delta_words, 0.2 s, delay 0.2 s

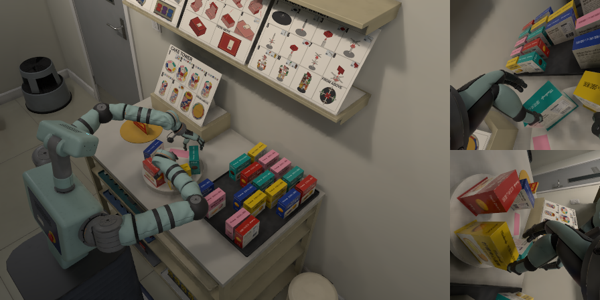R -206 1261 1220, 49 84 23, -41 0 91, 60, tips 13 3 105, 18 75 106, 3 76 106. L -139 1260 1327, 2 100 2, -99 2 -10, 60, tips 12 -3 105, 17 -76 105, 4 -75 105. Base. Camera 1417, 1 69 72, 100 -1 0

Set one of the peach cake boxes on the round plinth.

R right 1 up 6 tipaway 0t500500500i500500500m500501500 L up 4 tipaway 0 open 1t500501500i500500500m500500500 B500500500
